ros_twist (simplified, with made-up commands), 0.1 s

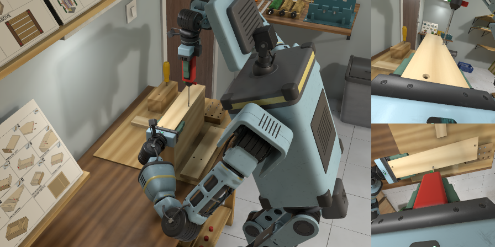R 395 -94 376, 1 0 -100, -1 -100 0, 42. L 423 7 197, 1 -100 0, -100 -1 0, 75. Base. Camera -193 1407 1281, 30 -76 -58, -93 -37 0

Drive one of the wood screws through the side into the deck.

right_twist: {linear: {x: 0.005, y: 0.002, z: -0.006}, angular: {x: 0.00, y: 0.00, z: 0.00}}
right_gripper: {position: 0.032}
left_twist: {linear: {x: 0.000, y: 0.000, z: 0.000}, angular: {x: 0.00, y: 0.00, z: 0.00}}
left_gripper: {position: 0.065}
cmd_vel: {linear: {x: 0.000, y: 0.000}, angular: {z: 0.00}}
